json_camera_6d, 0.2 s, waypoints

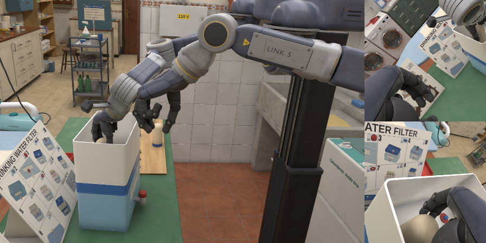R -243 73 1012, -6 93 37, -63 -32 71, 49, tips 15 15 124, 24 79 126, 6 78 125, -10 42 56, -22 42 51. L -52 10 699, -6 92 38, 97 15 -21, 20, tips 15 -30 124, 24 -65 126, 6 -65 126, -10 -40 66, -21 -39 59. Base. Camera 740, 6 -93 -37
{"right": {"position": [-0.243, 0.073, 1.012], "rotation": [-0.776, 0.190, -0.601, -0.628, -0.325, 0.708], "gripper": 0.049, "thumb": [0.015, 0.015, 0.124], "index": [0.024, 0.079, 0.126], "middle": [0.006, 0.078, 0.125], "ring": [-0.010, 0.042, 0.056], "little": [-0.022, 0.042, 0.051]}, "left": {"position": [-0.052, 0.010, 0.699], "rotation": [0.253, -0.352, 0.901, 0.966, 0.146, -0.214], "gripper": 0.020, "thumb": [0.015, -0.030, 0.124], "index": [0.024, -0.065, 0.126], "middle": [0.006, -0.065, 0.126], "ring": [-0.010, -0.040, 0.066], "little": [-0.021, -0.039, 0.059]}, "base": [0.000, 0.000, 0.000]}

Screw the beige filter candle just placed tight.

{"right": {"position": [-0.244, 0.073, 1.012], "rotation": [-0.049, 0.370, -0.928, -0.997, -0.076, 0.023], "gripper": 0.054, "thumb": [0.015, 0.013, 0.124], "index": [0.024, 0.080, 0.126], "middle": [0.006, 0.081, 0.125], "ring": [-0.010, 0.040, 0.064], "little": [-0.021, 0.040, 0.057]}, "left": {"position": [-0.052, 0.010, 0.699], "rotation": [0.251, -0.352, 0.902, 0.967, 0.142, -0.213], "gripper": 0.019, "thumb": [0.014, -0.030, 0.124], "index": [0.024, -0.065, 0.126], "middle": [0.006, -0.065, 0.126], "ring": [-0.010, -0.040, 0.066], "little": [-0.021, -0.039, 0.059]}, "base": [0.000, 0.000, 0.000]}
